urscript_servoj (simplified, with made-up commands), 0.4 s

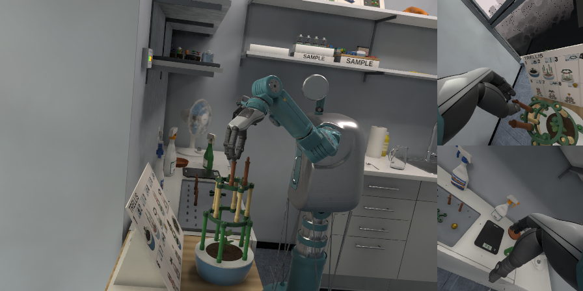R joints 86 66 -36 132 81 -107 55, 411 -290 347, 0 0 -100, 100 0 0, 96, tips 15 -12 123, 21 106 124, 4 106 125. L joints 100 75 -47 62 41 -97 30, 431 726 383, 2 3 -100, -48 -88 -4, 19, tips 15 -30 124, 21 -64 125, 4 -64 126. Torso joints 285. Base. Camera 420 1710 607, 6 -98 -20, -99 -8 12
right: servoj([1.4945, 1.1549, -0.6328, 2.2985, 1.4063, -1.8614, 0.9637])
right: rq_move(0)
right: set_thumb([0.015, -0.012, 0.123])
right: set_index([0.021, 0.106, 0.124])
right: set_middle([0.004, 0.106, 0.125])
left: servoj([1.7533, 1.3135, -0.8138, 1.0816, 0.7225, -1.6850, 0.5175])
left: rq_move(203)
left: set_thumb([0.015, -0.030, 0.124])
left: set_index([0.021, -0.064, 0.125])
left: set_middle([0.004, -0.064, 0.126])
set_torso([0.285])
set_base([0.000, 0.000, 0.0000])

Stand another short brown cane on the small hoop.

right: servoj([1.4948, 1.1540, -0.6334, 2.2987, 1.4058, -1.8619, 0.9643])
left: servoj([1.7601, 1.2845, -0.7804, 1.2011, 0.7353, -1.7918, 0.5536])
left: rq_move(201)
left: set_thumb([0.015, -0.029, 0.124])
left: set_middle([0.004, -0.065, 0.125])
